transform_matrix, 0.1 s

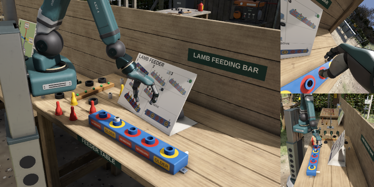R 377 -243 197, 0 -1 -100, 78 -63 1, 44, tips 15 17 124, 24 77 126, 7 76 125. Base. Camera -99 -1178 698, 40 82 -41, 90 -43 1
matrix: 0.630 0.776 0.000 0.377 0.776 -0.630 -0.009 -0.243 -0.007 0.005 -1.000 0.197; gripper: 0.044; thumb: 0.015 0.017 0.124; index: 0.024 0.077 0.126; middle: 0.007 0.076 0.125
base: 0.000 0.000 0.000

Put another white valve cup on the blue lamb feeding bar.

matrix: 0.516 0.857 0.005 0.405 0.857 -0.516 -0.001 -0.189 0.002 0.005 -1.000 0.199; middle: 0.007 0.077 0.125
